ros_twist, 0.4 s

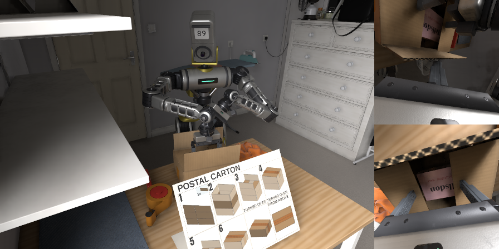R 509 -120 871, 0 0 -100, 6 -100 0, 110. L 378 -82 944, 25 -68 -69, 3 -71 71, 0. Base. Camera 1409 -388 1495, -88 18 -44, 21 98 -2

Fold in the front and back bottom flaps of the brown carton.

right_twist: {linear: {x: 0.000, y: 0.000, z: 0.000}, angular: {x: 0.00, y: 0.00, z: 0.00}}
right_gripper: {position: 0.110}
left_twist: {linear: {x: 0.053, y: -0.003, z: -0.009}, angular: {x: 0.00, y: 0.02, z: 0.00}}
left_gripper: {position: 0.000}
cmd_vel: {linear: {x: 0.000, y: 0.000}, angular: {z: 0.000}}
